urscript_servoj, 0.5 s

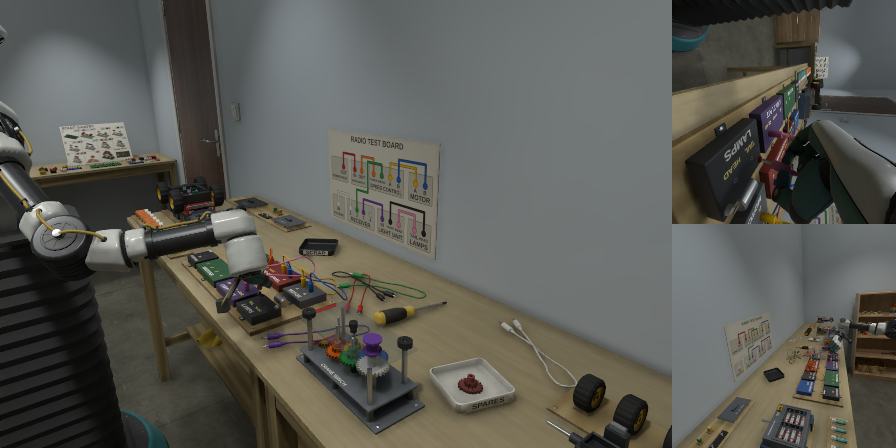R joints 21 54 69 109 -85 -139, 487 -450 75, 70 25 -67, -29 96 6, 0, tips 17 36 106, 18 57 108, 7 45 63, -10 43 56, -22 42 51. Torso joints 341. Base. Camera 85 -1362 533, 53 79 -31, 82 -57 -3
servoj([0.3726, 0.9393, 1.1960, 1.9010, -1.4873, -2.4300])
rq_move(255)
set_thumb([0.017, 0.036, 0.106])
set_index([0.018, 0.057, 0.108])
set_middle([0.007, 0.045, 0.063])
set_ring([-0.010, 0.043, 0.056])
set_little([-0.022, 0.042, 0.051])
set_torso([0.341])
set_base([0.000, 0.000, 0.0000])

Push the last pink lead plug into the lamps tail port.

servoj([0.3395, 0.9229, 1.1321, 1.9870, -1.4396, -2.5868])
rq_move(254)
set_thumb([0.019, 0.048, 0.100])
set_index([0.020, 0.046, 0.102])
